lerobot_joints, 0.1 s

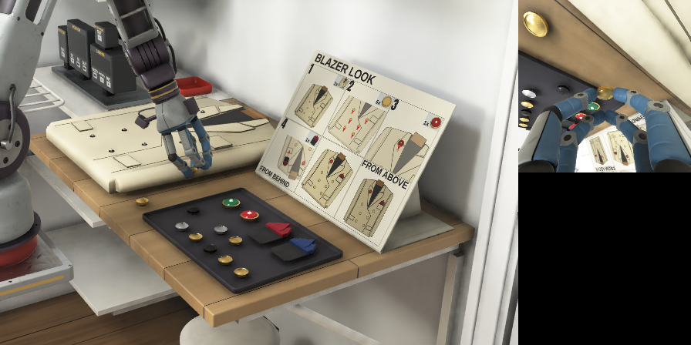R joints -26 28 126 -53 32 35, 747 101 71, 27 -35 -90, 79 62 0, 20, tips 18 -17 146, 18 19 146, -18 6 145, -18 -6 145. Torso joints 399. Camera -33 -1248 744, 52 75 -40, 83 -56 3
{"j1.pos": -25.6, "j2.pos": 27.8, "j3.pos": 125.8, "j4.pos": -53.5, "j5.pos": 32.3, "j6.pos": 34.7, "grip.pos": 16, "thumb_x.pos": 18.2, "thumb_y.pos": -16.9, "thumb_z.pos": 146.2, "index_x.pos": 18.4, "index_y.pos": 18.9, "index_z.pos": 145.7, "middle_x.pos": -18.4, "middle_y.pos": 5.7, "middle_z.pos": 145.3, "ring_x.pos": -18.4, "ring_y.pos": -5.7, "ring_z.pos": 145.3, "t1.pos": 398.8}

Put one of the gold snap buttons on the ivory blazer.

{"j1.pos": -29.7, "j2.pos": 27.5, "j3.pos": 119.6, "j4.pos": -43.5, "j5.pos": 39.6, "j6.pos": 30.0, "grip.pos": 4, "thumb_x.pos": 18.2, "thumb_y.pos": -10.9, "thumb_z.pos": 143.2, "index_x.pos": 18.4, "index_y.pos": 9.9, "index_z.pos": 142.7, "middle_x.pos": -18.4, "middle_y.pos": -2.3, "middle_z.pos": 141.3, "ring_x.pos": -18.4, "ring_y.pos": 2.3, "ring_z.pos": 141.3, "t1.pos": 398.8}
